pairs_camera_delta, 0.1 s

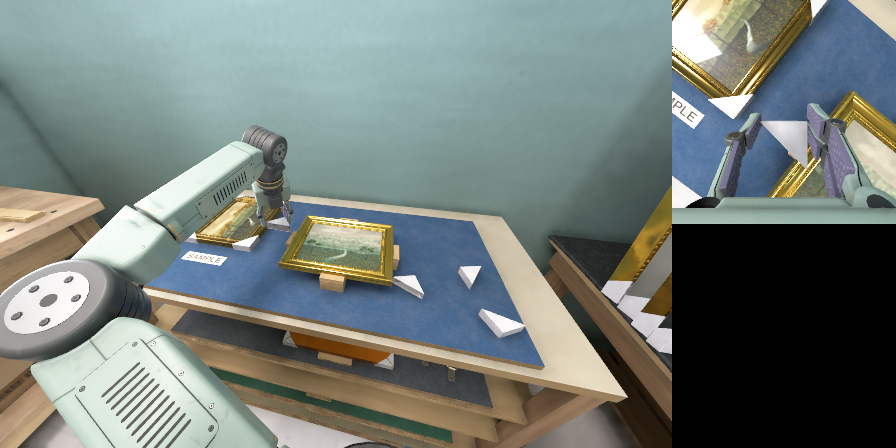R -178 -17 662, -13 58 80, 90 -27 34, 57. Base. Camera 481, 0 -82 -57

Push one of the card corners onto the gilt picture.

position x=+14 y=-23 z=+31 rotation rx=-0.5 ry=-14.7 rz=-10.3 grip=-1 | base forward=+0 left=+0 turn_left=+0.0
